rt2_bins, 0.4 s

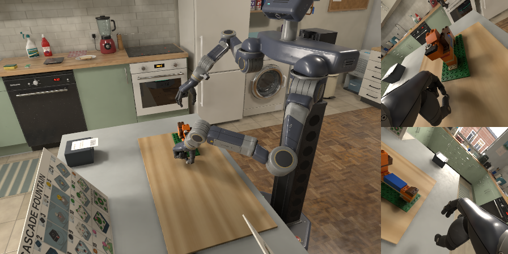R 402 -300 132, 0 0 -100, 100 -8 0, 51, tips 15 14 124, 24 80 126, 6 79 125, -10 40 66, -21 39 59. L 518 64 18, -1 0 -100, -35 93 0, 0, tips 18 -34 107, 19 -54 108, 6 -44 70, -10 -40 62, -21 -40 56. Base. Camera 767 972 699, -25 -84 -47, -95 30 -3

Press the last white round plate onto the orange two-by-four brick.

0 128 128 128 128 128 128 121 128 128 128 128 128 128 128 128 128 128 128 128 128 128 128 129 128 134 128 128 128 255 128 127 128 128 128 128 128 128 126 128 128 125 127 127 126 128 128 128
